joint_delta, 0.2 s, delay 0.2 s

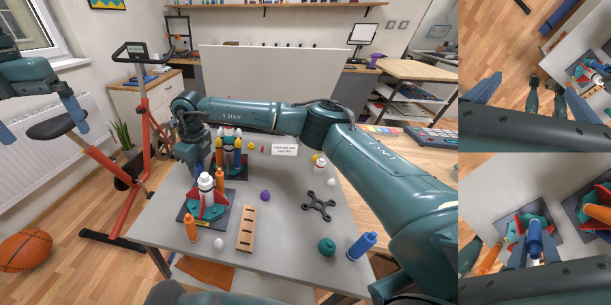R joints 88 18 -87 80 -93 93 17, 510 -51 122, 0 -1 -100, 71 -70 1, 25. L joints 120 39 -97 84 -68 104 -135, 486 218 324, 0 0 -100, 0 -100 0, 110. Torso joints 335. Base. Camera 112 -26 495, 75 -24 -62, -30 -95 0

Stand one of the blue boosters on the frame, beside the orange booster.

R493500496500494492500476 B500500500
